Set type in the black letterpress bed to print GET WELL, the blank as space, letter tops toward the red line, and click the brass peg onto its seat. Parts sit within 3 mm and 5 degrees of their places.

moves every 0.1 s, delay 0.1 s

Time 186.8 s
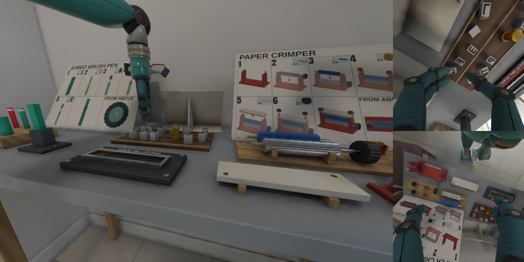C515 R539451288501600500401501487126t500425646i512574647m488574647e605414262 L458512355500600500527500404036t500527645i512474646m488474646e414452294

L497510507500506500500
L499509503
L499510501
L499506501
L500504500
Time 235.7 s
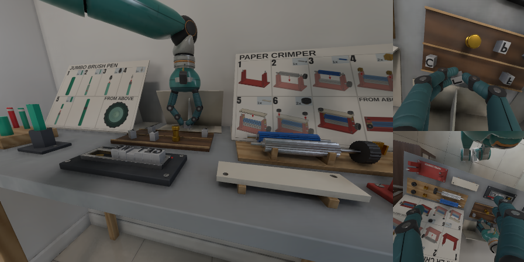C515 R539451288501600500401501487126t500425646i512574647m488574647e605413262 L490516350500600501400500503011t500515645i512492644m488482647e436454299

L480488476499534500500e467491493
L475494470500544500500e460494491
L472498467500549500500e458498489
L471500466499551500500e459502487
L471500465499552500500e460500484
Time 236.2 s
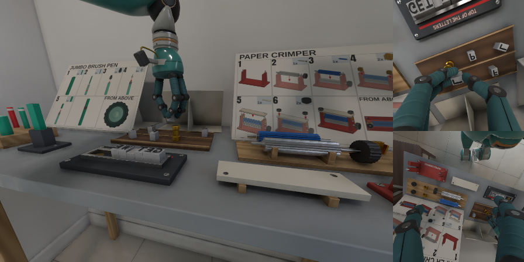C515 R539452288501600500401501487126t500425646i512574647m488574647e605414261 L477511334500600501431499572011t500515645i512492644m488482647e413451291

L471500464500552500500e462500482
L472499465500552500500e463501480
L472500466499551501500e467502480
L476502470499545500500e472502481
L480506475499537500500e477502483
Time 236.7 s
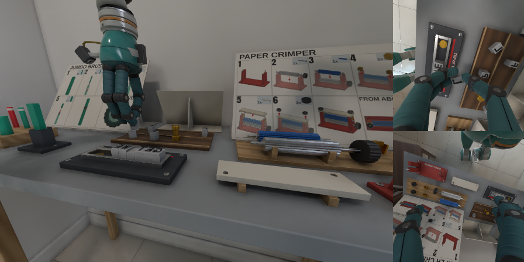C515 R539452288501600500401501487126t500425646i512574647m488574647e605414262 L462511314500600501521499598011t500515645i512492644m488482647e393451280

L486511483500526500500e483507488
L493517490500515500500e491511495
L497516496e497508499
L499511499499501500500e500504501
L500505501t500494498m500510497
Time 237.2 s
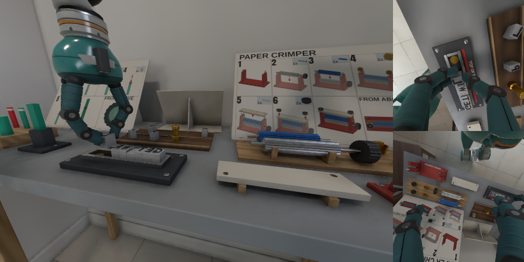C515 R540452288501600500401501487126t500425646i512574647m488574647e605415262 L457519307500600501553499585011t500514645i512492644m488482647e389455277

L500501501500500500500
hold
hold
L500500500
L501502501498502501500
L501504501496504501500
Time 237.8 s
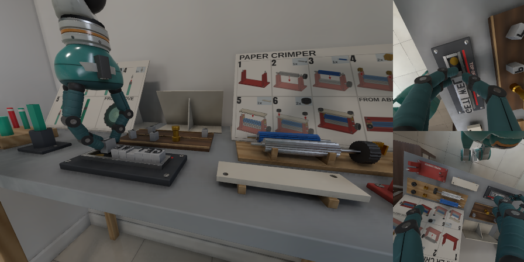C515 R539451288501600500401501487126t500425646i512574647m488574647e605413262 L456519309500600500554500584011t500515645i512492644m488482647e389454279

L502504500t500493498m500511496
L502504500
L502505500
L502504500
L503502499
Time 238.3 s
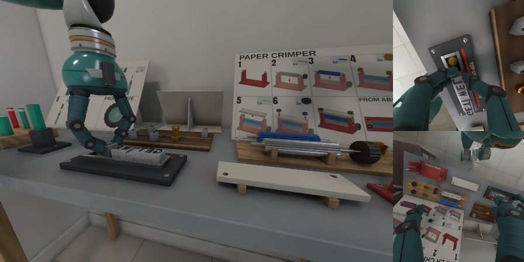C515 R539451288501600500401501487126t500425646i512574647m488574647e605413262 L457521309499600497556503583011t500515645i512492644m488482647e390456280

L503501499t500494498m500510497
Li500499500m500509497
L501500500t500495498
hold
Lm500510496
Lt500496498m500508497
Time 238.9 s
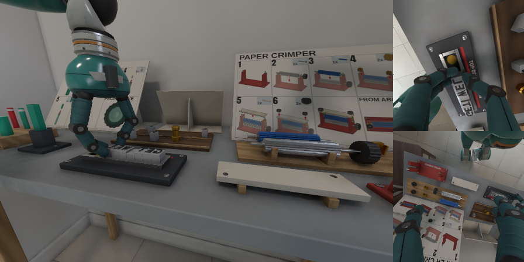C515 R539451288501600500401501487126t500425646i512574647m488574647e605413262 L458522309499600497556503583011t500515646i512491645m488482647e391456281

L500499500t500498499m500503499
L500498500t500501500i500499500m500499500
L500494500t500502500i500498500m500498500
L500491500t500503500i500496500m500497500
L499488504500496500500t500504500i500495500m500496500
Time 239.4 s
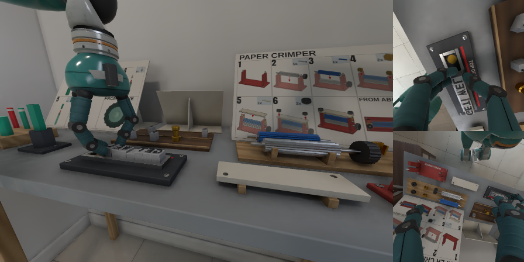C515 R539451288501600500401501487126t500425646i512574647m488574647e605413262 L458521309499600497556503583014t500517646i512490645m488480647e391456281

L497488511500489500500t500510500i500487501m500491500
L495492522500479500500i500487502m500494500
L493497533501469500500m500497500e506498505
L491500542502460500500i500495501e509498507
L490500548502455501500e512500509
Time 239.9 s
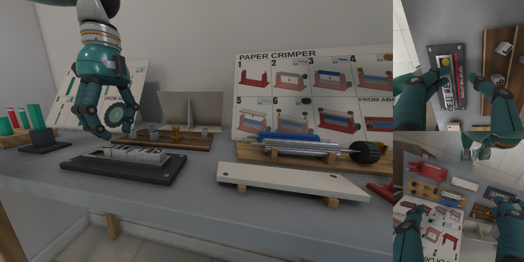C515 R539451288501600500401501487126t500425646i512574647m488574647e605413262 L456516320501600498521502598035t500527646i512476646m488473647e393454283

L490501544501458501500i500498500e515501511
L492501536501465501500
L495501525502475500500
L497502514502486500500
L498502506501494500500
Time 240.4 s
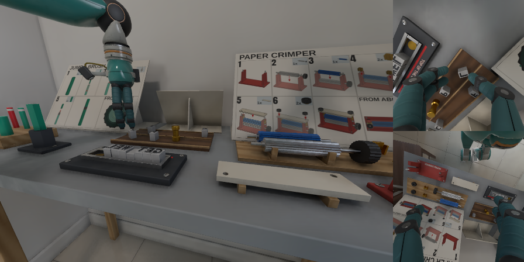C515 R539451288501600500401501487126t500425646i512574647m488574647e605413262 L452516339501600500459500591037t500527646i512474646m488473647e399454286

L500502502
L500501500
hold
hold
hold
